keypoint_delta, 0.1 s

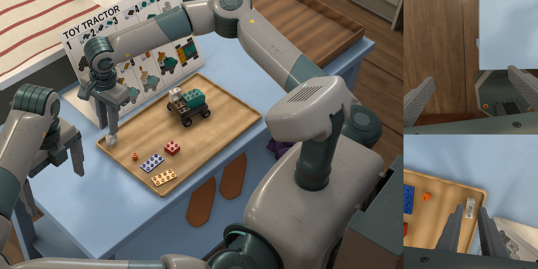R -214 1283 1189, 0 100 0, -81 0 59, 26. L -281 1110 840, 0 100 0, 61 0 79, 128. Camera 1358, 2 74 67, 100 -3 0

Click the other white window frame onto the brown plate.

R501502500 L500500500500500500500500500
